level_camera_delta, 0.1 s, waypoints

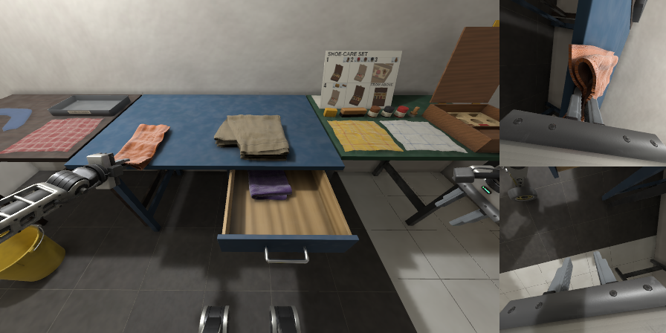R 512 383 217, 0 100 9, 0 -9 100, 40. L -473 440 458, 0 47 88, 0 -88 47, 7. Base. Head 0 45. Camera 1245, 0 71 71, 100 0 0

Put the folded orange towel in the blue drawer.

R499500500 L500485505500500500497 B500500500 E503495
